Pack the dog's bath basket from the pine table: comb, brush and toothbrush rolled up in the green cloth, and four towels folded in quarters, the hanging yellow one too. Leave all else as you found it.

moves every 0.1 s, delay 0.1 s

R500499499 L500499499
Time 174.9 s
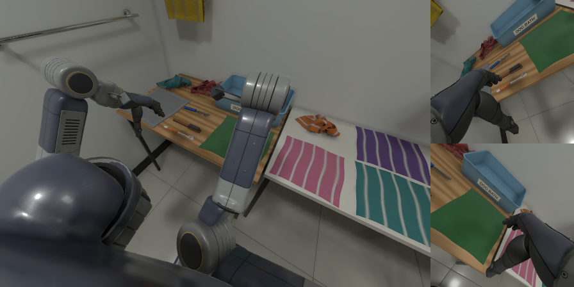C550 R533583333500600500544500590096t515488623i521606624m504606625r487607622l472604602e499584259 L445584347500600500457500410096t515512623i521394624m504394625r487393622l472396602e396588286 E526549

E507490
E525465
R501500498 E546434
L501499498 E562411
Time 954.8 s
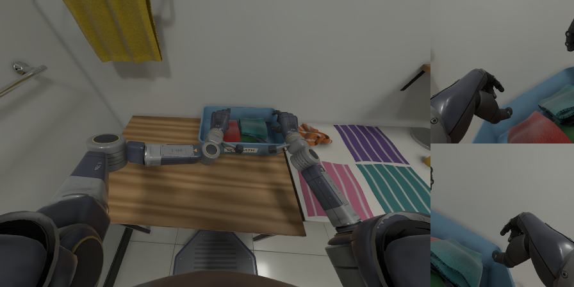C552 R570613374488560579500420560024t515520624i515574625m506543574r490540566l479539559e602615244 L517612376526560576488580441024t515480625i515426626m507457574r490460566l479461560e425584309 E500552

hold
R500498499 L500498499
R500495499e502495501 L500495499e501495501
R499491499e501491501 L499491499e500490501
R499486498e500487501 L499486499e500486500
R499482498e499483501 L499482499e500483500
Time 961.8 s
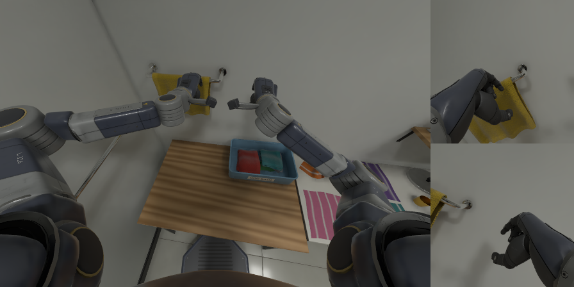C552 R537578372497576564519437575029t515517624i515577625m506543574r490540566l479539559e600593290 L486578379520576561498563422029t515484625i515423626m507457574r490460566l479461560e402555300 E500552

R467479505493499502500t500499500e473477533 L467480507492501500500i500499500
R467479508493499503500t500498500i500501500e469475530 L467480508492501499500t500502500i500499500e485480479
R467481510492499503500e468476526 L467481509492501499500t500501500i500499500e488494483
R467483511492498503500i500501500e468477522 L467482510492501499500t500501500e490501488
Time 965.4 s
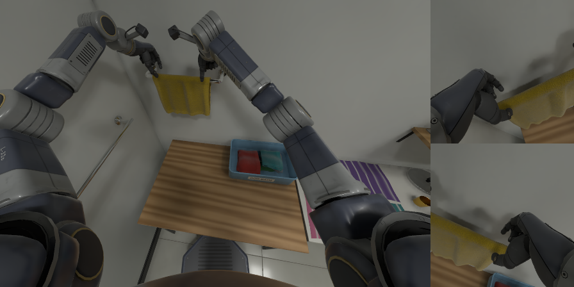C552 R490573400482597519518484597030t515516624i515577625m506544574r490540566l479539559e549561317 L441572408522597513489516402028t515483624i515423625m506457574r490460566l479461559e406547302 E500552

R502509500t500501500i500499500m500500501 L501509500t500499500i500501500
R502509500t500504500i500495500m500500499 L502509500t501494500i501505500m500500499r500500499l500500499
R502509500500500501500t501500500i500499500m500501500 L502509499t500498500i500501500m500499500r499500500l501500500
R502509499499500501500t500501500i500501500 L502509499499500500500t500496500i500504500r500500499
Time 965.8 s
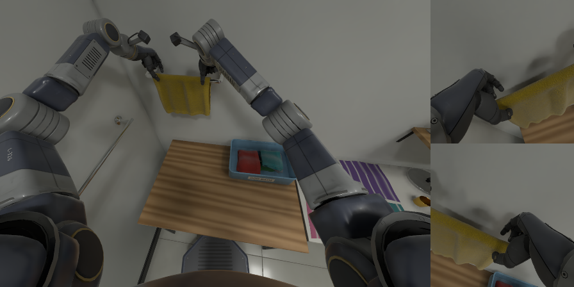C552 R490577401482597518518485597025t515519624i515574625m506543574r490541566l479539559e549564317 L441577409523597512488515402025t515481624i515426625m506457574r490460566l478461559e406550303 E500552

R502509499t500499500i500502500m500500501r500499500 L501508499t500501500i500499500m500500501r500500501
L502504498i500499500
hold
R501499498
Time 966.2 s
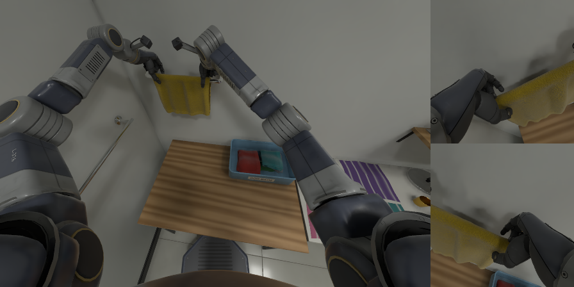C552 R491580401482597517518486597026t515518624i515576626m506544575r490540566l479539559e549566317 L441580409523597511488514402025t515481624i515425625m506457574r490460566l479461560e406552303 E500552

hold
hold
hold
R501499498
R501498497 L501498498
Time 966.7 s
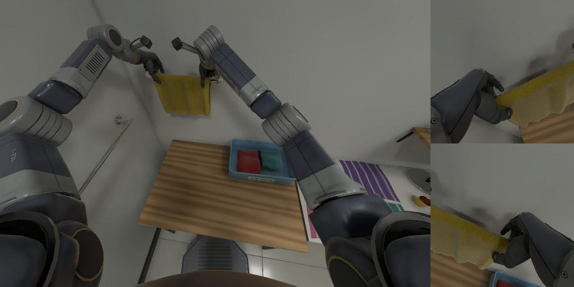C552 R490580401482597517518486597026t515518624i515576626m506544575r490540566l479539559e549566317 L441580409523597511488514402026t515481624i515425625m506457575r490460566l479461560e406552303 E500552

hold
hold
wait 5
Rt500502500i500498500 Lt500498500i500501500
Rt500506499i500494499m500500498r500501499l500500499 Lt500493499i500505499m500500498r500500498l500500499
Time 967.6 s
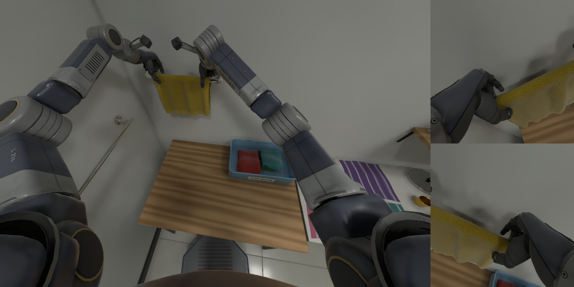C552 R490580401482597517518486597026t515518624i515576626m506544575r490540566l479539559e549565317 L441580409523597511488514402026t515481624i515425625m506457575r490460566l479461560e406552303 E500552

Rt500501500i500499500m500500499r500501500l501500500 Lt500498500i500501500m499500500r500500499l499500500
Rt500505499i500495499m500500499r500500499l500500499 Lt500495499i500505499m500500499r500500499l500500499
Rt500500501i500500501m500500501r500500501l500500501 Lt500501500i500500501m500500501r500500501l500500501
Rt500503500i500497500l500501500 Lt500497500i500502500m501500500r500500501l501500500
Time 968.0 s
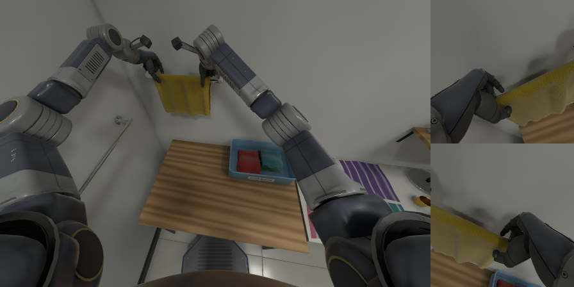C552 R490580401482597517518486597020t515522624i515571625m506543573r490540565l479539559e549565317 L441580409523597511488514402019t515477624i515429625m506457574r490460565l479461559e406552303 E500552

Rt500501500l500500501 Lt500499501m500500501
Rt500503499i500497499 Lt500499500i500502500
Rt500506499i500493499m500500498r500500498l500500498 Lt500495499i500506499m500500499r500500498l500500499
Rt500500501i500499500m500501500r500499500l501500500 Lt500499500i500499500m500499500r500499500l500500501
Rt500503500i500497500m500500499r500500499l501500499 Lt500495499i500503499m500500499r500500499l500500499
